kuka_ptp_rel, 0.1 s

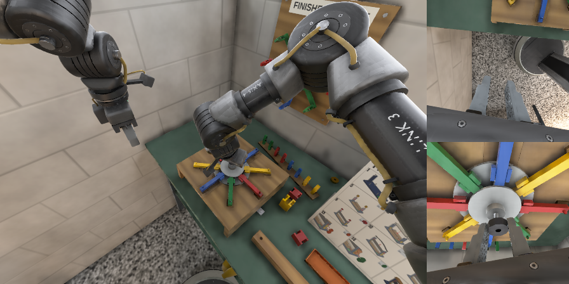R joints 109 -8 -126 106 -69 -8 -129, 515 -71 152, 38 -23 -90, 51 86 0, 30. L joints 130 31 -113 120 -71 28 118, 451 213 337, 0 0 -100, -86 -51 0, 24. Torso joints 819. Base. Head 0 47. Camera 130 0 665, 68 0 -73, 0 -100 0

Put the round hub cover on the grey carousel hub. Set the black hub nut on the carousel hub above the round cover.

R: PTP_REL {A1 -0.39, A2 -0.10, A3 -0.23, A4 -0.40, A5 0.14, A6 -0.23, A7 -0.19}
R: GRIP(0.0)
